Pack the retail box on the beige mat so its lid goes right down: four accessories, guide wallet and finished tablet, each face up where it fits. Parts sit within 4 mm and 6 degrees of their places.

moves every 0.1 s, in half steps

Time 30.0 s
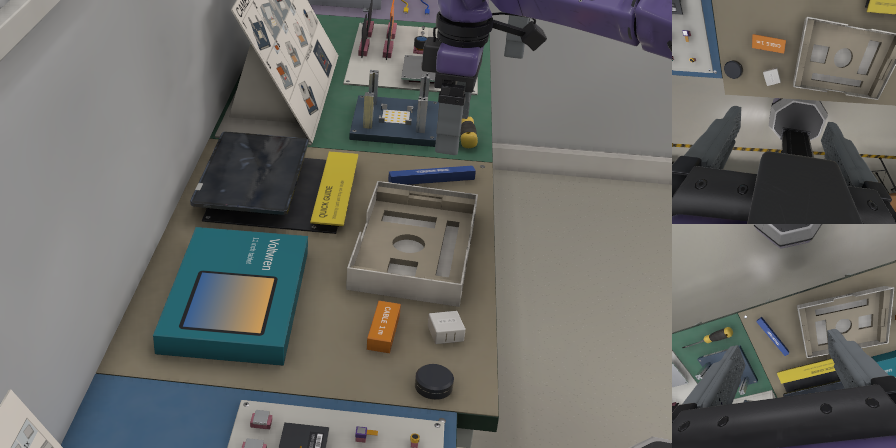C533 R578651615500600500476500403094e650601658 L544651538500600500524500597094e611597487

hold
B504500505
B516500518
B532501536
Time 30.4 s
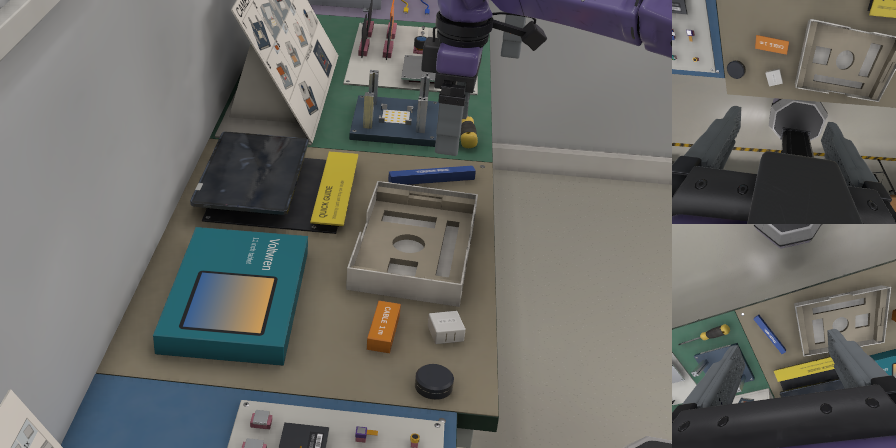C533 R574651613499600500478500402094e647601658 L543650535499600500522500598094e610597486

R489504497 L491506496 B546502552
B556503563
B561504568
B560504568
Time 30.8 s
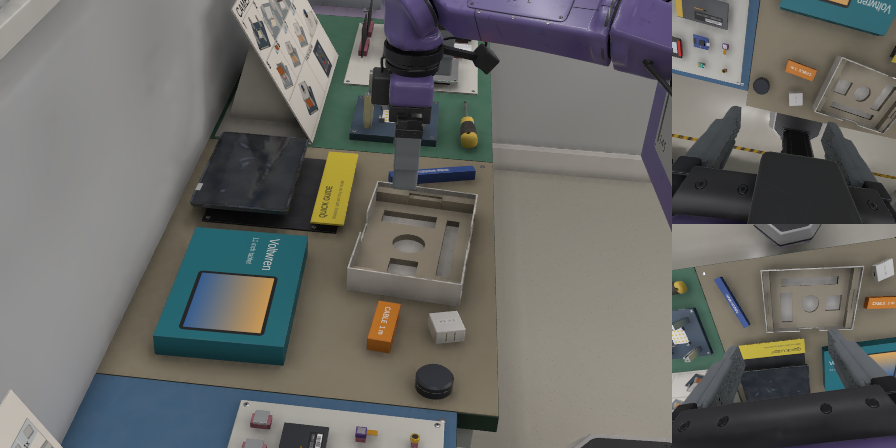C533 R542652596500600500496500400094e610601653 L525651513500600500504500600094e602597478

B554503561
B543502547
B529501531
B513501514
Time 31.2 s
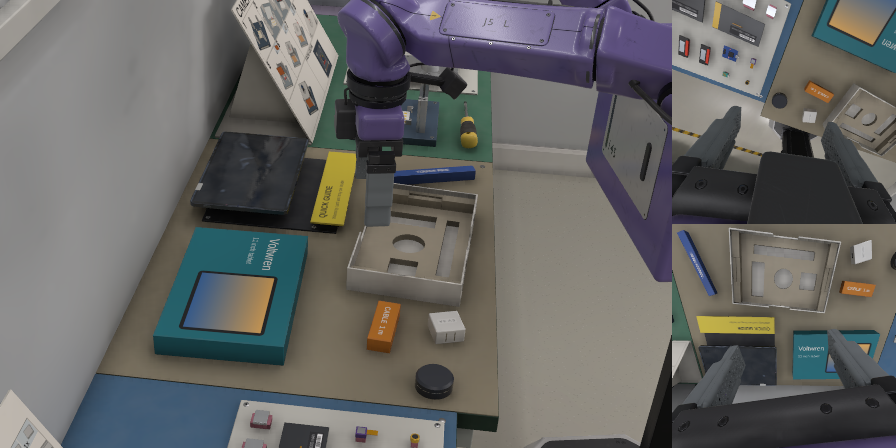C533 R523652580501600500508500400094e579601645 L516652496500600500492500600094e597597470

R510496506 L508494506
hold
hold
hold
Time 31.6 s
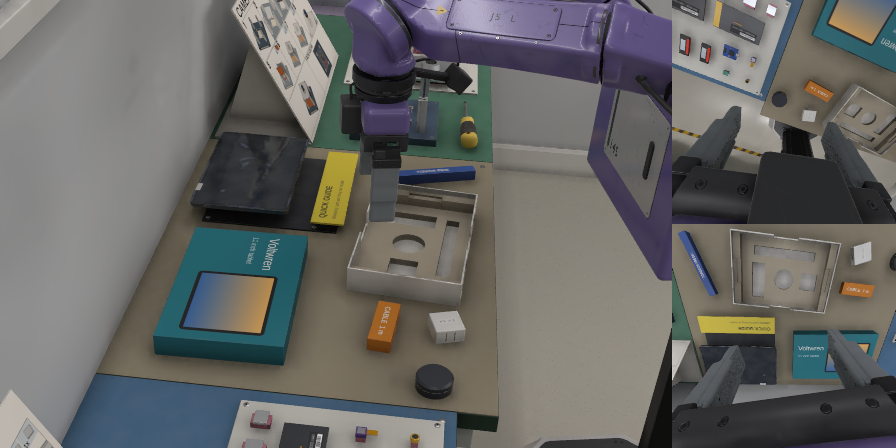C533 R524651582500600500508500400094e579601645 L517651497500600500492500600094e596597470

hold
hold
R502498501
hold
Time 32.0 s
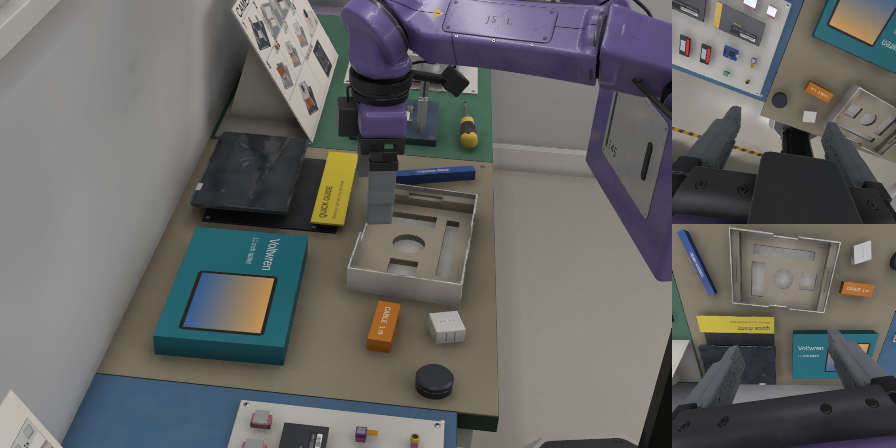C533 R524651581500600500508500400094e579601645 L517651497500600500492500600094e596597470

hold
hold
hold
hold
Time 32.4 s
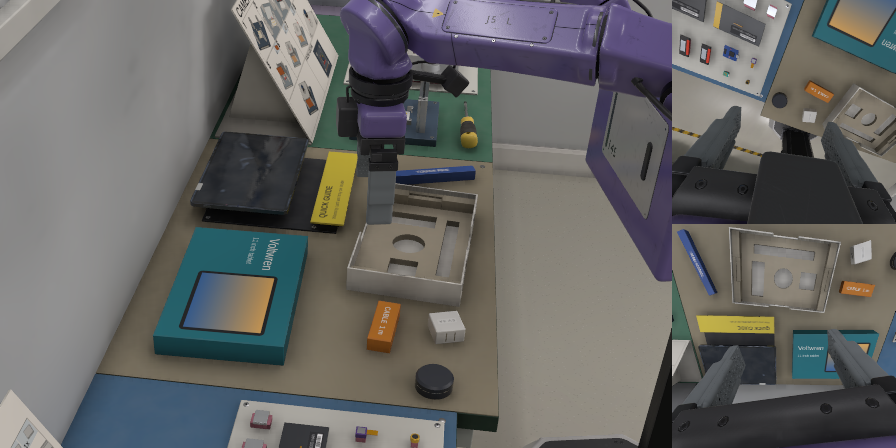C533 R524651581500600500508500400094e579601645 L517651497500600500492500600094e596597470

R506508492500506500472 L504508493500500500480 B500500500
R509520481500516500500 L508522483
R518540462500530500500 L514544467500502500500
R524556443500544500500 L518562453500504500500
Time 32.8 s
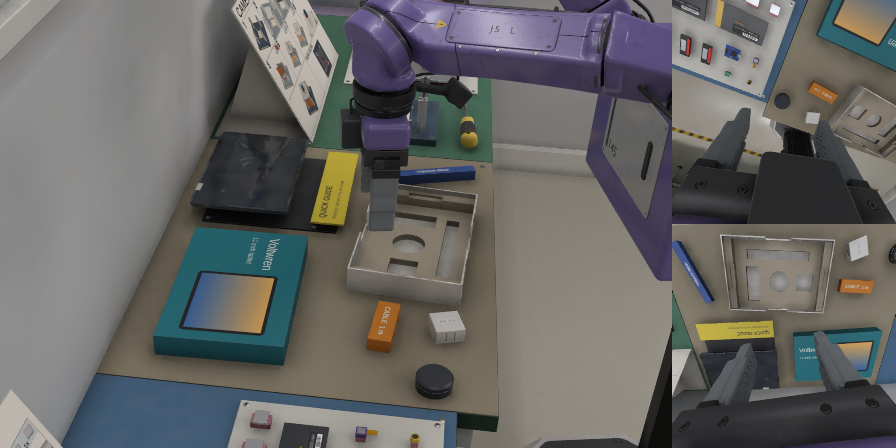C533 R525655578500600500498500400066e578601644 L518655494500600500492500600074e597598468

R531572427500556500500 L524580437500506500500
R537584417500564500500 L529592427e524532431
R541592411500568500500 L533600424500506500500
R543594409498570501500 L532602422
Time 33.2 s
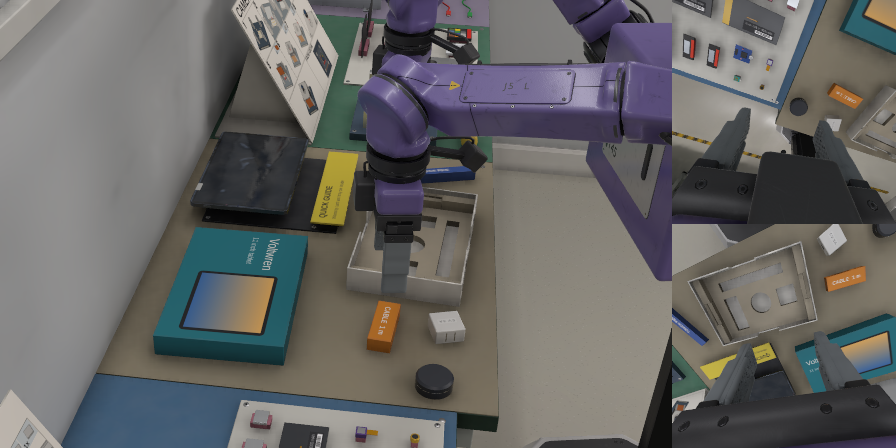C533 R531668565500600501464501407066e573603638 L523670482500600500495500600074e601602458

R543594409498572501500 L529598427500506500500
R543594411498572501500e472514429 L528586436
R541594411498572501500 L521568450500504500500
R541594409498572501500 L515548465
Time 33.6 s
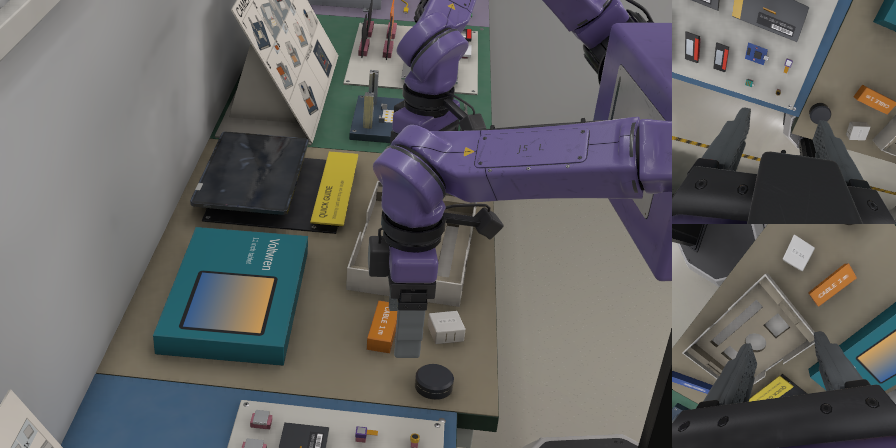C533 R538683550500600501430501428066e568605627 L527683472500600500498500600074e604608449

R541594409498572501500 L509528479
R541594409498570501500
R541596411498568501500
R539596416498564501500
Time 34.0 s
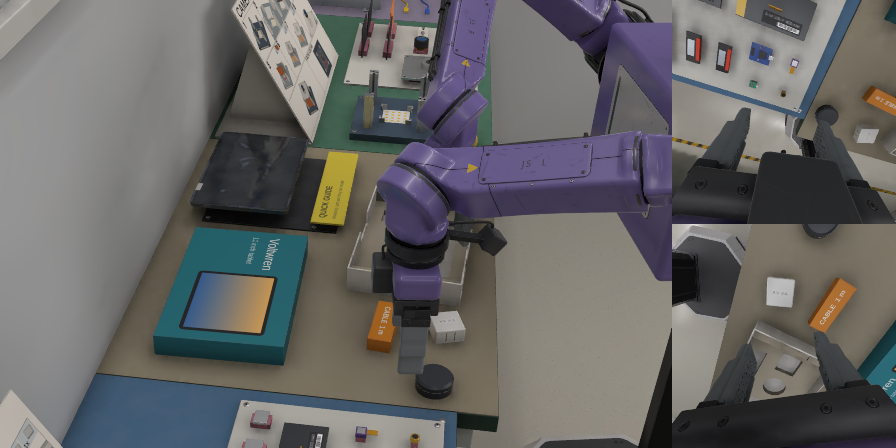C533 R544699536500600501408501460066e565610612 L527686471500600500498500600074e605609447

R530598431498554501500e491542417
R521596450498540501500
R513582471
R507560488499510502500
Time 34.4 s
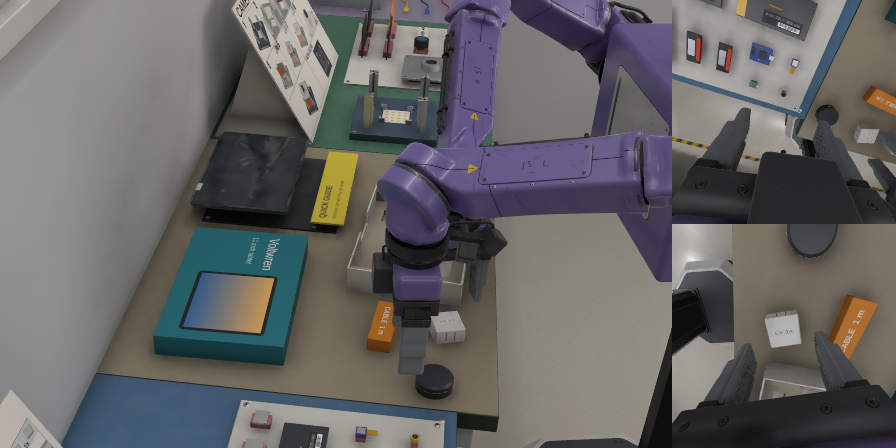C533 R548714528501600500402501481066e563617600 L527686470500600500498500600074e605610447

R501536496
hold
R500506500500500500500
R500500500
hold
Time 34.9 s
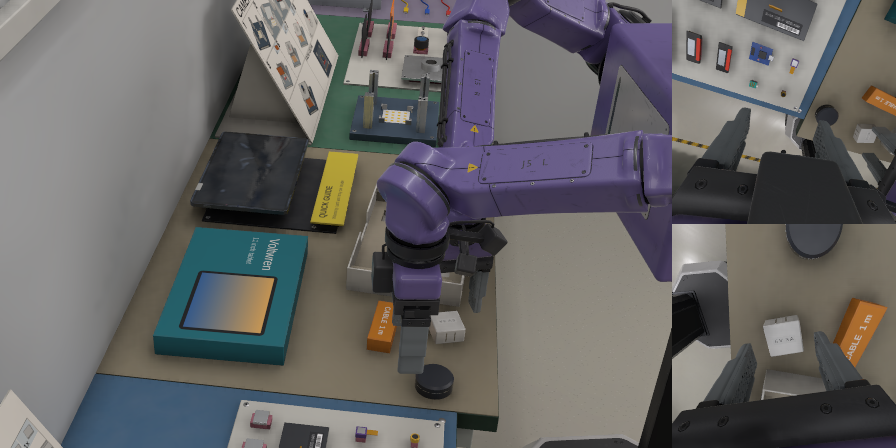C533 R548717528500600500402500482066e562619599 L527686471500600500498500600074e605610447

hold
R500508500
R500516500
R500532500
R498540501
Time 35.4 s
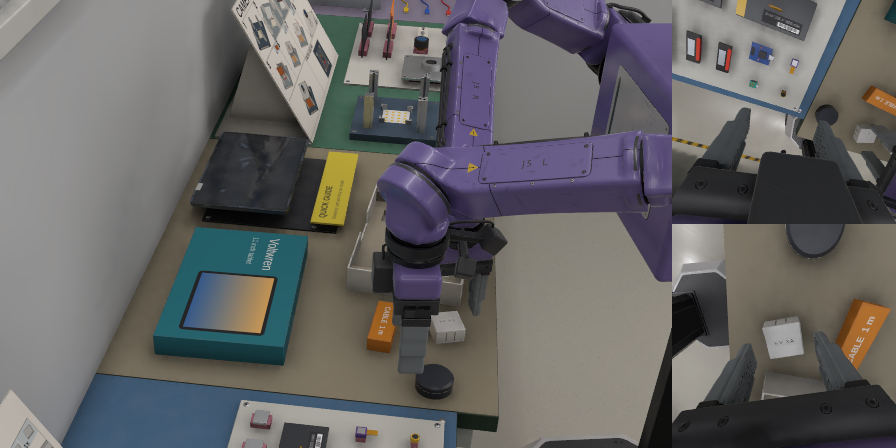C533 R548719528500600500402500482066e562620598 L527686471500600500498500600074e605610447

R498540501
R498532501
R500520500
hold
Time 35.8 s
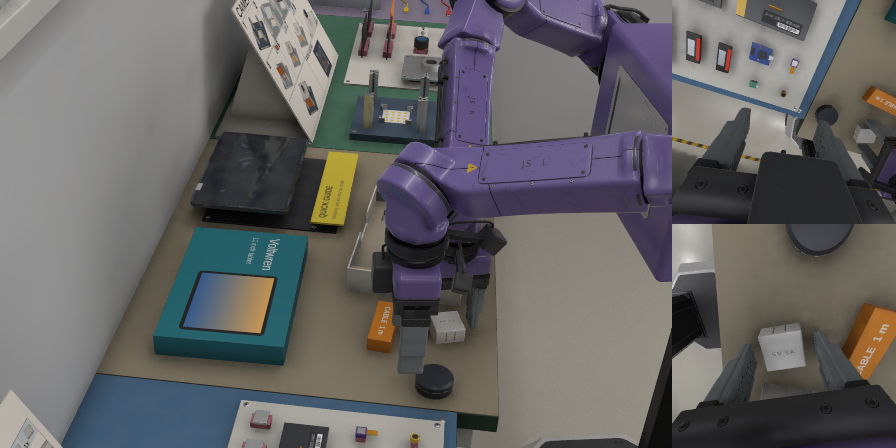C533 R548725528500600500402500482066e561624597 L527686471500600500498500600074e605610447

hold
R501500502500502500471
hold
hold
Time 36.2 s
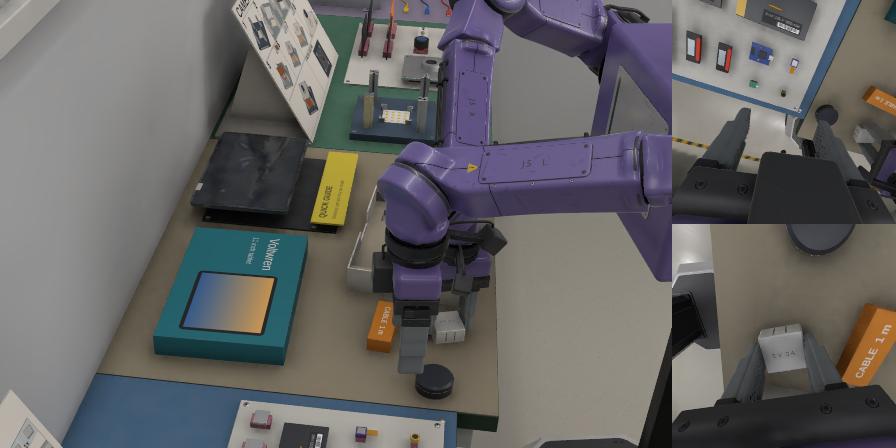C533 R548725528500600500402500482043e561624597 L527686471500600500498500600074e605610447

R500500500
R500498500
R500488500
R500472500500500500490
R500446500
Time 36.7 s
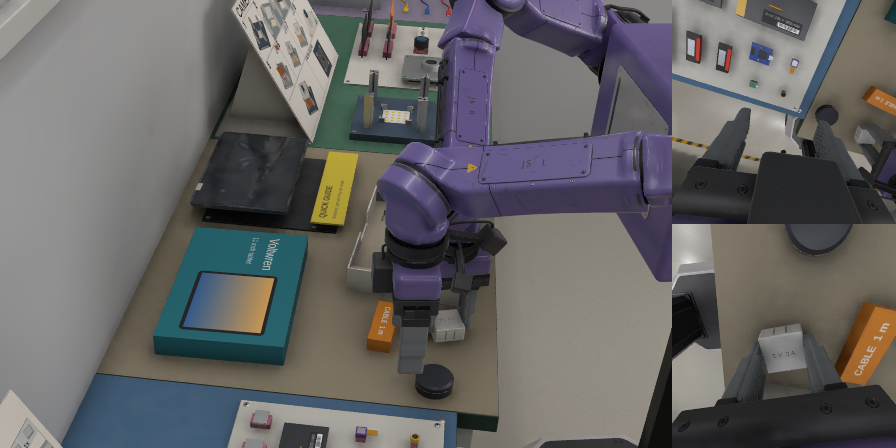C533 R548724528500600500402500483043e561623597 L527686471500600500498500600074e605610447

R499424504e517456522
R491412526500508500500e518446541
R482416553500516500500e517442560
R468440584500526500500
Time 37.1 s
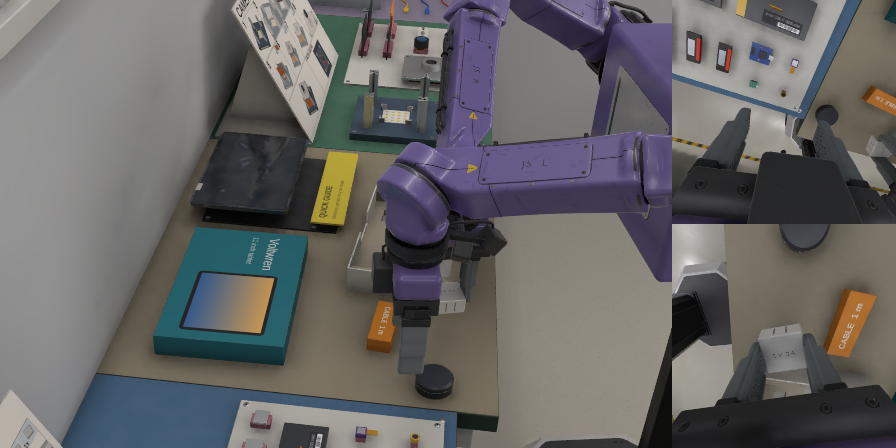C533 R547711531500600500401500486043e563616602 L527686470500600500498500600074e605610447

R460466607500534500500
R455488621500538500500
R454500623502540499500
R455512619502536499500e506490581
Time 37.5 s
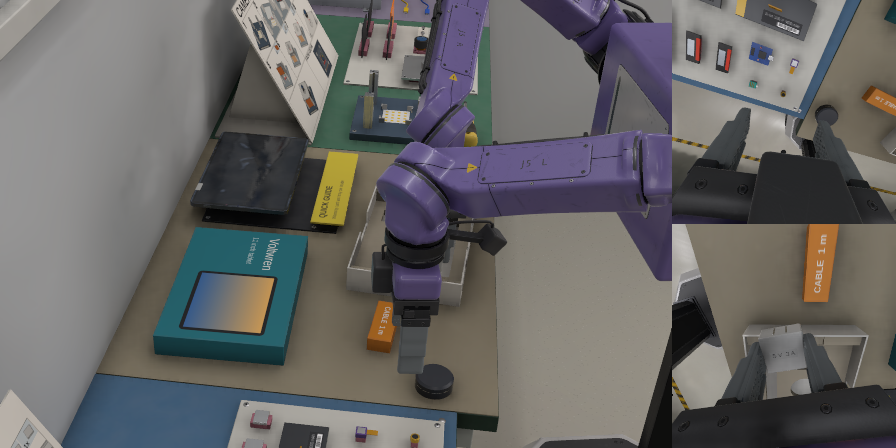C533 R540707548499600499400499505043e564611618 L527686471500600500498500600074e605609447

R460528607502534499500e502500566
R470550577500524500500e494512539
R484568546
R493568521500506500500
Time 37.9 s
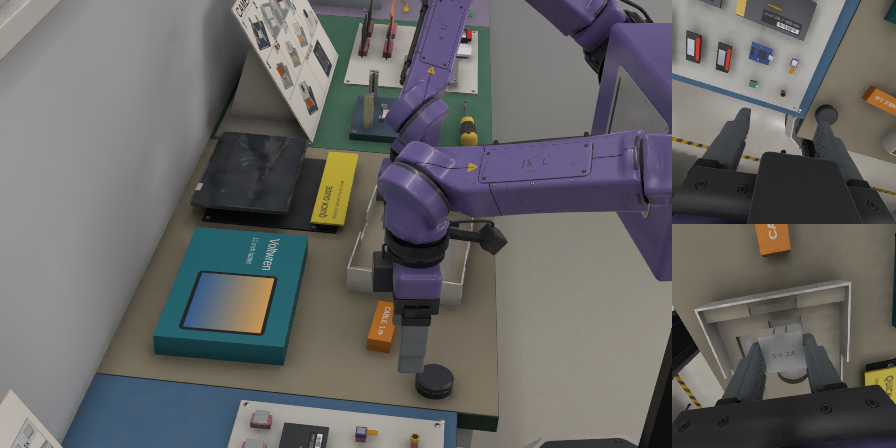C533 R534713562500600500402500520043e563612626 L527686471500600500498500600074e605610447

R498556507
hold
R500516500
hold
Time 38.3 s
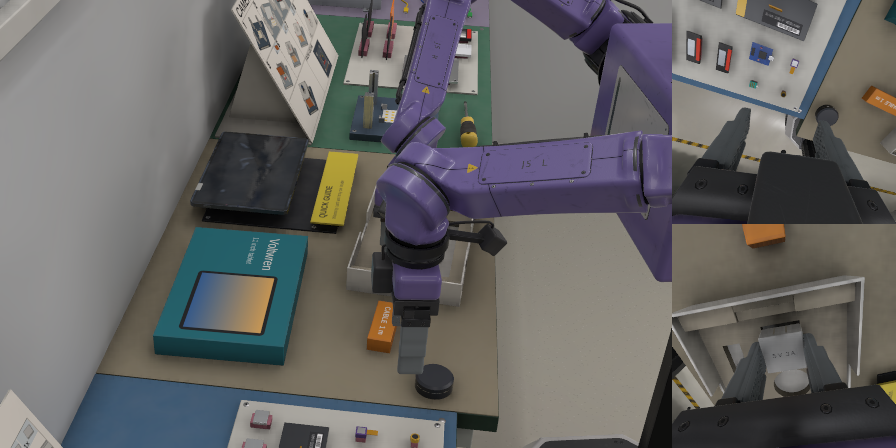C533 R534720563500600500402500521043e561615625 L527686471500600500498500600074e605610447

hold
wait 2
R502502499
R502508499500498500500
R502514499
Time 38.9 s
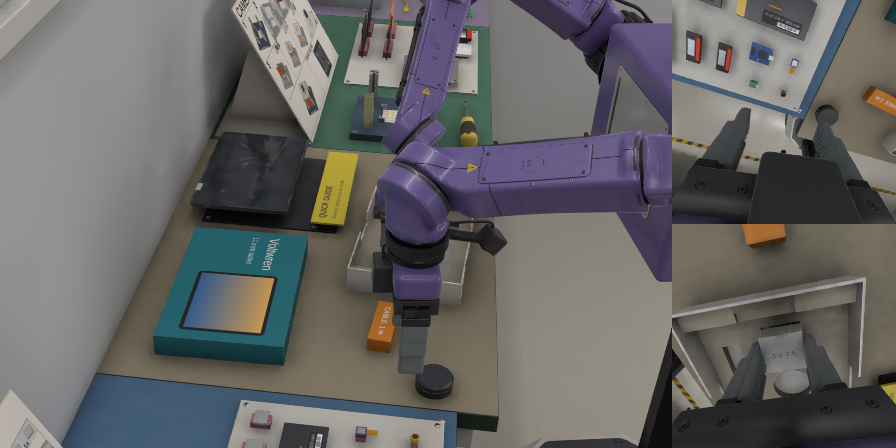C533 R534721563500600500402500521043e561615625 L527686471500600500498500600074e605610447

R500518500
R500518500
R500514500
hold
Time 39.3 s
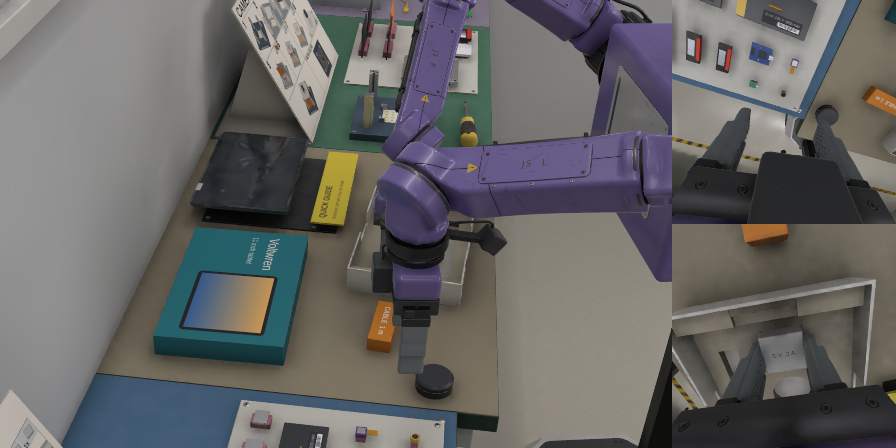C533 R534724563500600500402500520043e560617624 L527686471500600500498500600074e605610447

hold
hold
R500500500500500500510
R500500500500500500508
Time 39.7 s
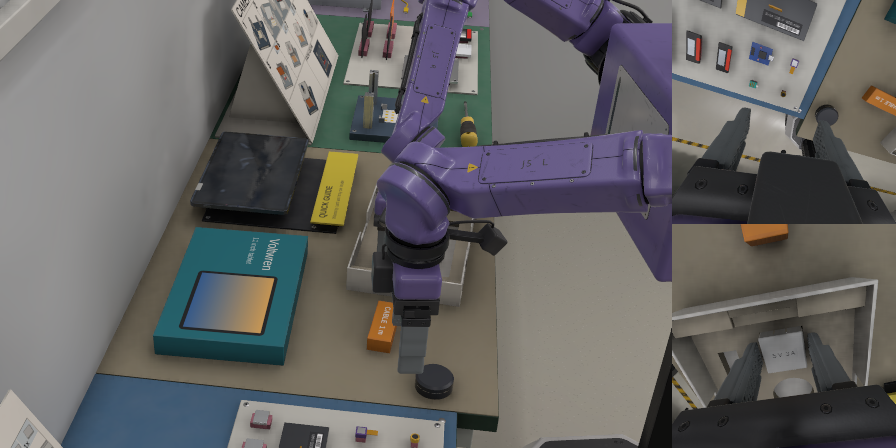C533 R534724563500600500402500520053e560617624 L527686471500600500498500600074e605610447

hold
hold
R500498500
R500486500
R500470500
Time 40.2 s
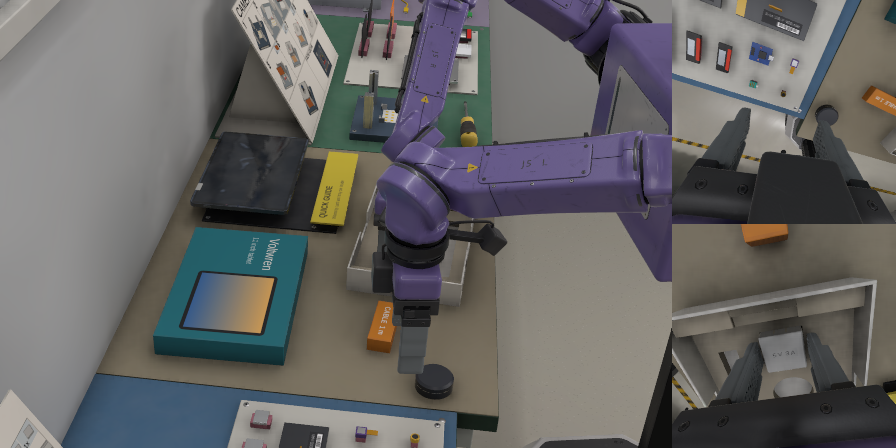C533 R534723563500600500402500520051e560617624 L527686471500600500498500600074e605610447

R499442498
R500422492
R492414463e520468488
R483424432e511482457
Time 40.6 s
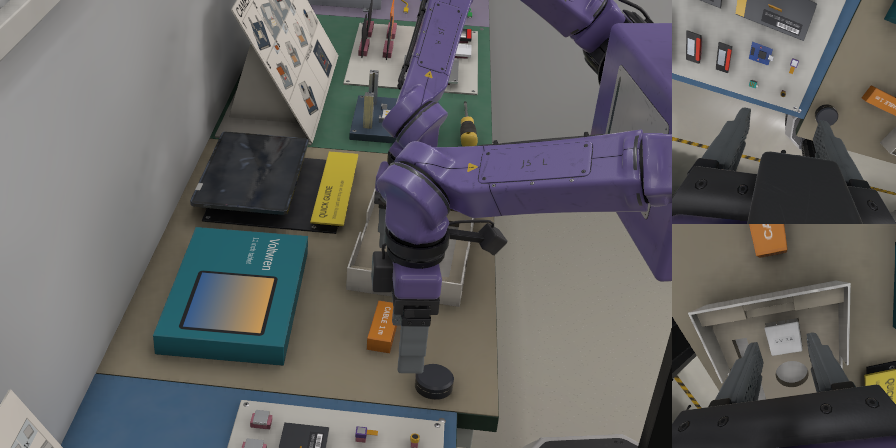C533 R533712560499600500402500520051e563612626 L527686471500600500498500600074e605610447

R474448399502502499500e497504422
R470474378502502499505e489526401
R467494370e485542390
R467506370e489552387
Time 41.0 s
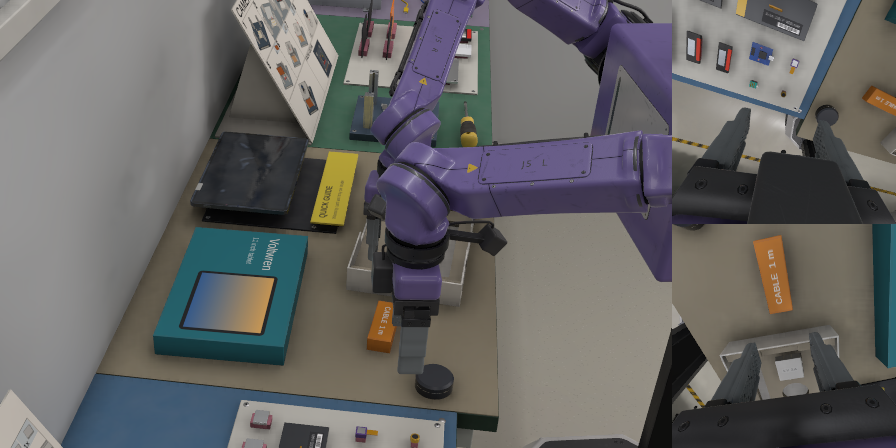C533 R528707542500600501402500521056e562615612 L527686470500600500498500600074e605610447

R473528389498500501500e491558401
R480550414
R488560449
R493554475
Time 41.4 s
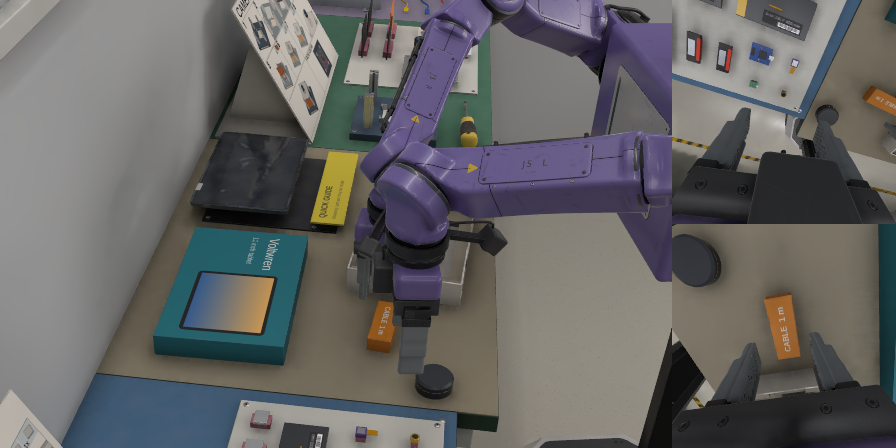C533 R526714528501600501402500521056e560624597 L527686470500600500498500600074e605609447

R496534493
hold
R500506500
hold
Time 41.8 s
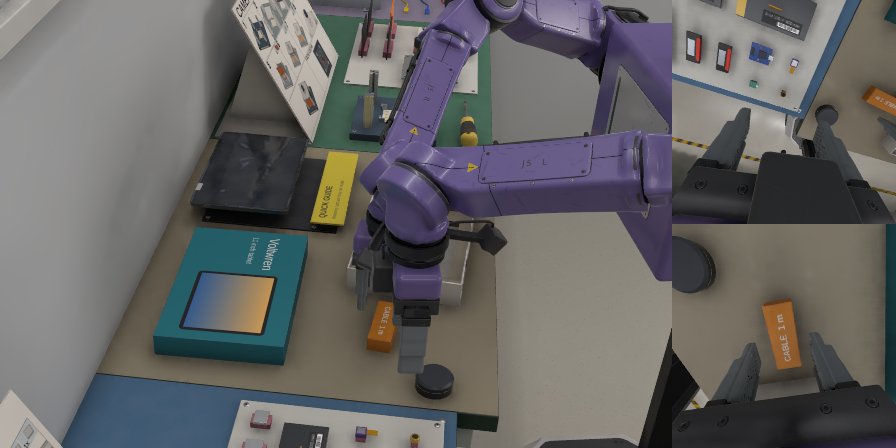C533 R525717528500600500402500521056e559627596 L527686471500600500498500600074e605609447

hold
hold
R501516502
R501530502
R501544502
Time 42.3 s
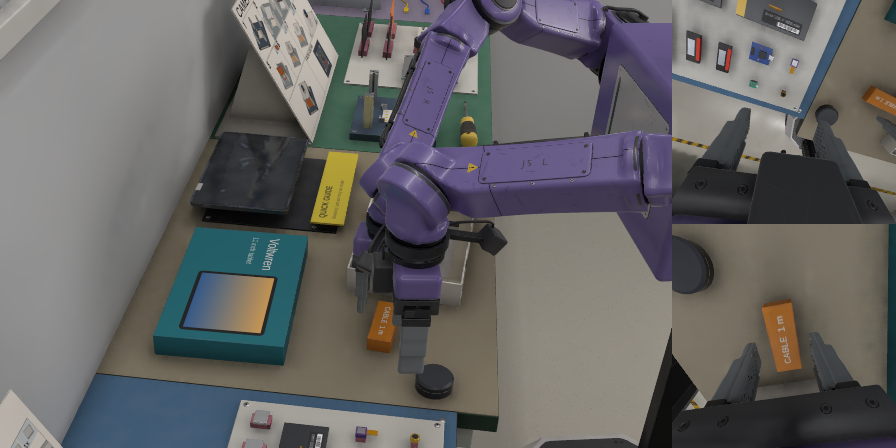C533 R525719528500600500402500521056e559628596 L527686471500600500498500600074e605610447

R500544500
R500534500
R500518500500502500471
hold
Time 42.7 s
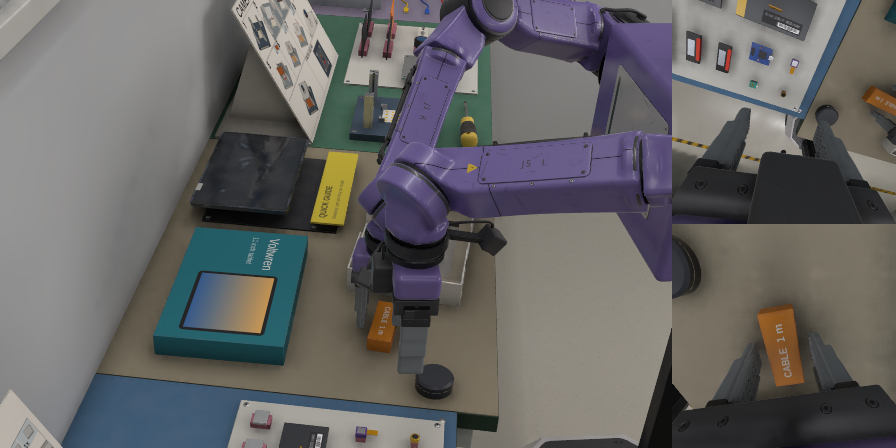C533 R525725528500600500402500521041e558631595 L527686471500600500498500600074e605609447

hold
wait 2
R500500500500500500492
R500498500
R500486500
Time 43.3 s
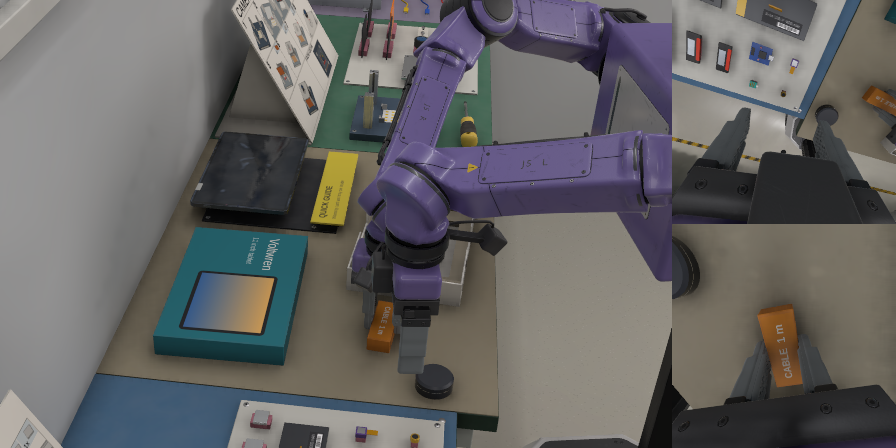C533 R525725528500600500402500522032e558631595 L527686471500600500498500600074e605610447

R500470500
R501440502
R502418508500504500500
R505410534500520500500e517432539
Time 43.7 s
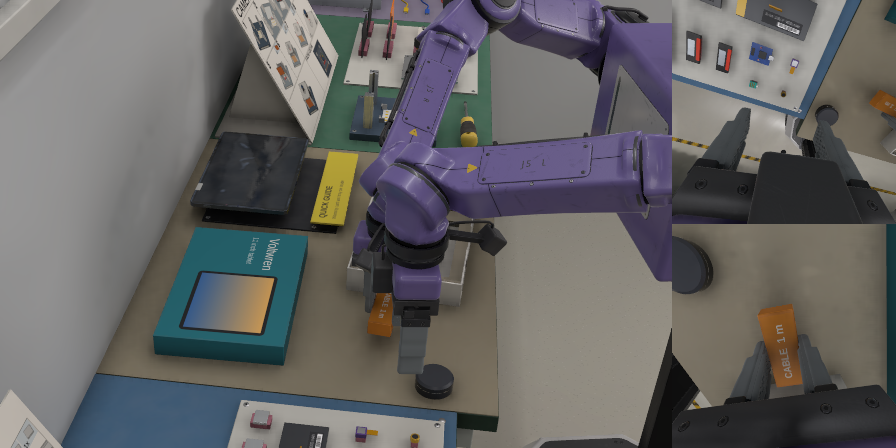C533 R525716528500600500403500523032e559627596 L527686471500600500498500600074e605610447

R514420565500540500500
R519446596500560500500
R524472616500574500500
R525490626499580498500
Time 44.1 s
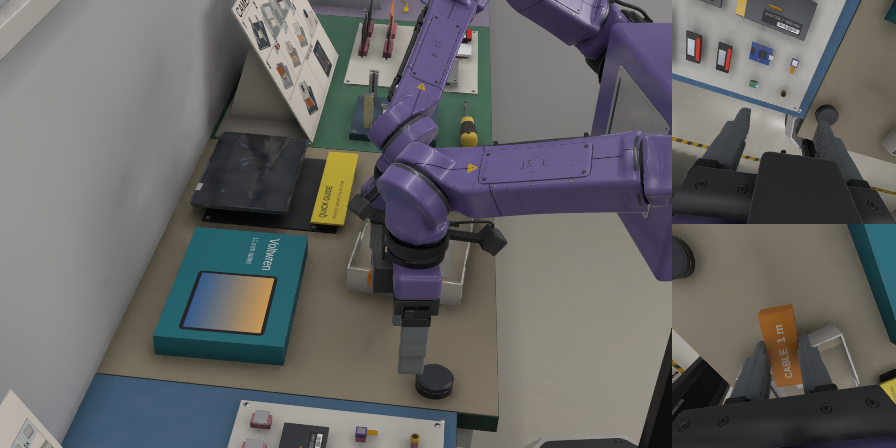C533 R528707543499600499415499552032e562615608 L527686471500600500498500600074e605609447

R526498630501582498500e528446592
R527500632501582498500e535450588
R529502631501584498500e540452584
R529502631501584498500e544456583
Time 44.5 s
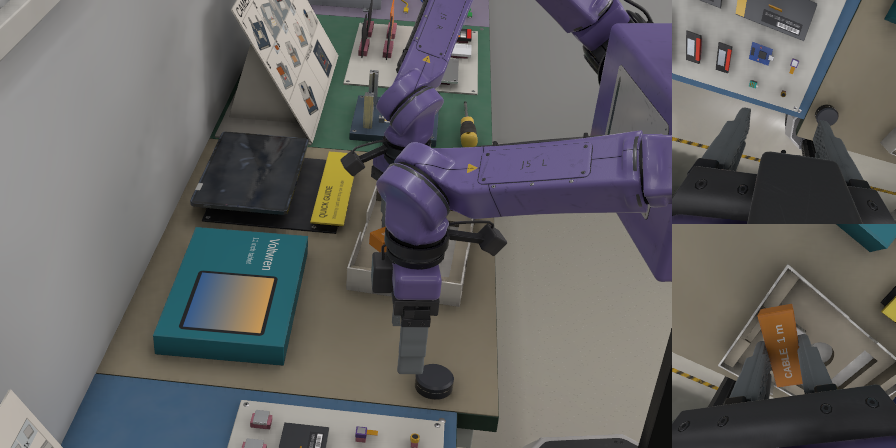C533 R532707563500600499447500585032e567607623 L527686471500600500498500600074e605610447

R529502631502584499500
R527502632502584499500
R526502630502582499500
R525510626500580500500
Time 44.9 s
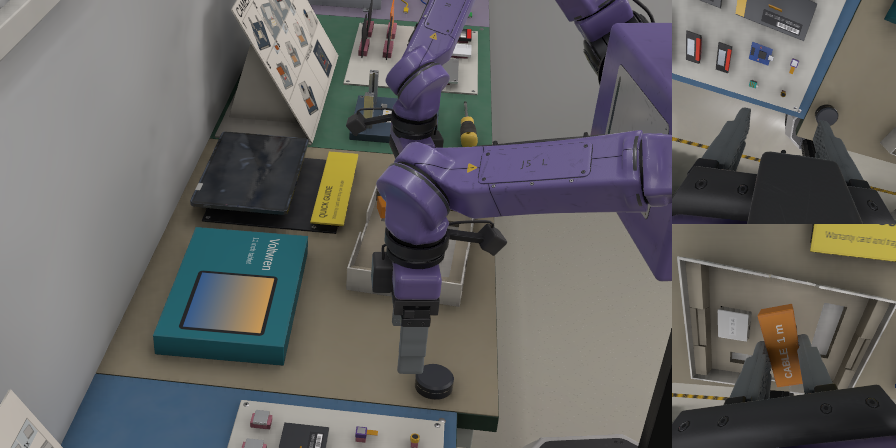C533 R536707584499600500490500599032e575601636 L527686471500600500498500600074e605609447

R524522616500574500500
R521548588501556498500e516498527
R512568557501536498500e487510499
R505572526
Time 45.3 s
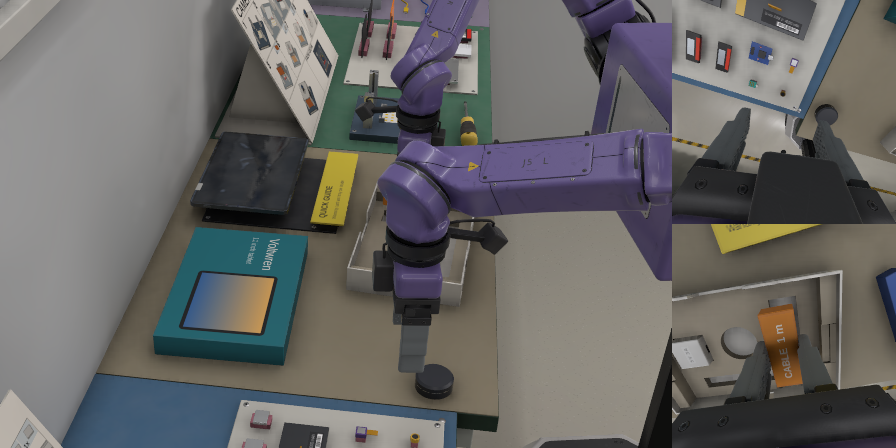C533 R539714598500600500520500598032e579600643 L527686471500600500498500600074e605610447

R501560510
R501536502
hold
hold
